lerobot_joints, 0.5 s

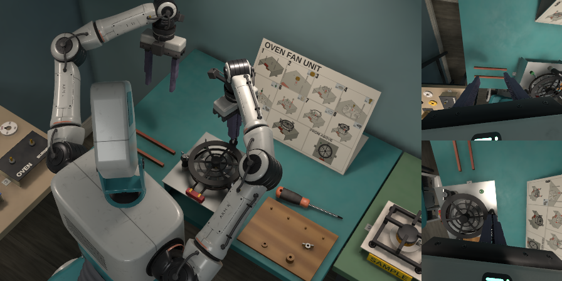R joints 122 -1 -104 60 125 -94 -28, 483 31 1026, 0 0 -100, 100 -5 0, 3. L joints 129 46 -112 76 -54 113 -124, 438 309 1057, -24 -11 -97, 42 -91 0, 70. Torso joints 268. Base. Camera -348 -733 2419, 43 45 -79, 73 -69 1
{"right_j1.pos": 121.8, "right_j2.pos": -1.0, "right_j3.pos": -103.8, "right_j4.pos": 60.5, "right_j5.pos": 124.6, "right_j6.pos": -94.3, "right_j7.pos": -28.2, "right_grip.pos": 2, "left_j1.pos": 128.5, "left_j2.pos": 46.4, "left_j3.pos": -111.5, "left_j4.pos": 75.6, "left_j5.pos": -54.0, "left_j6.pos": 112.6, "left_j7.pos": -124.0, "left_grip.pos": 55, "t1.pos": 268.1, "forward.pos": 0.0, "left.pos": 0.0, "turn_left.pos": 0.0}

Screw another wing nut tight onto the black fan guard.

{"right_j1.pos": 121.2, "right_j2.pos": -0.5, "right_j3.pos": -103.9, "right_j4.pos": 61.8, "right_j5.pos": 124.1, "right_j6.pos": -93.4, "right_j7.pos": -27.7, "right_grip.pos": 0, "left_j1.pos": 128.5, "left_j2.pos": 46.4, "left_j3.pos": -111.5, "left_j4.pos": 75.6, "left_j5.pos": -54.0, "left_j6.pos": 112.6, "left_j7.pos": -124.0, "left_grip.pos": 55, "t1.pos": 268.0, "forward.pos": 0.0, "left.pos": 0.0, "turn_left.pos": 0.0}
